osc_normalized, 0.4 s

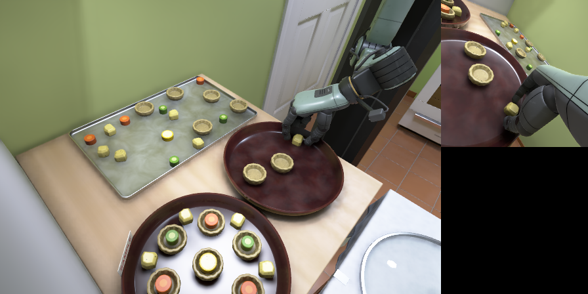R 418 -12 29, 2 -3 -100, 44 -90 3, 22, tips 19 28 149, 20 84 151, 8 53 84, -13 48 78. Base. Camera 969 167 511, -54 -44 -71, -68 73 7

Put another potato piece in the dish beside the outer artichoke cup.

[0.069, -0.059, 0.208, 0.001, -0.001, -0.049, 0.63, 0.000, 0.000, 0.000, 0.000, 0.003, -0.006, -0.003, -0.001, 0.019, 0.003, 0.001, 0.007, 0.000, 0.000, 0.000]
